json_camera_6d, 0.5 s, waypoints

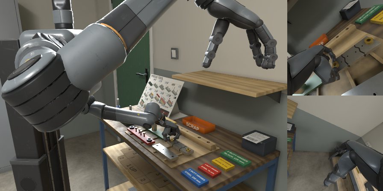R 199 -74 480, 3 96 27, 100 0 -9, 96, tips 17 -13 122, 29 106 123, 6 107 125, -18 107 121. L 151 245 1195, 6 96 28, -86 19 -48, 7, tips 17 -30 107, 25 -63 108, 6 -44 68, -13 -40 60. Base. Camera 590, -3 -96 -27
{"right": {"position": [0.199, -0.074, 0.480], "rotation": [0.088, -0.268, 0.959, 0.996, -0.003, -0.092], "gripper": 0.096, "thumb": [0.017, -0.013, 0.122], "index": [0.029, 0.106, 0.123], "middle": [0.006, 0.107, 0.125], "ring": [-0.018, 0.107, 0.121]}, "left": {"position": [0.151, 0.245, 1.195], "rotation": [0.513, 0.212, -0.832, -0.856, 0.194, -0.479], "gripper": 0.007, "thumb": [0.017, -0.030, 0.107], "index": [0.025, -0.063, 0.108], "middle": [0.006, -0.044, 0.068], "ring": [-0.013, -0.040, 0.060]}, "base": [0.000, 0.000, 0.000]}

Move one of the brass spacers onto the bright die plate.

{"right": {"position": [0.199, -0.074, 0.481], "rotation": [0.088, -0.268, 0.959, 0.996, -0.002, -0.092], "gripper": 0.096, "thumb": [0.017, -0.013, 0.122], "index": [0.029, 0.106, 0.124], "middle": [0.006, 0.107, 0.125], "ring": [-0.018, 0.107, 0.121]}, "left": {"position": [0.122, 0.233, 1.174], "rotation": [0.513, 0.213, -0.831, -0.856, 0.194, -0.479], "gripper": 0.003, "thumb": [0.018, -0.033, 0.106], "index": [0.025, -0.061, 0.107], "middle": [0.006, -0.044, 0.066], "ring": [-0.013, -0.042, 0.058]}, "base": [0.000, 0.000, 0.000]}
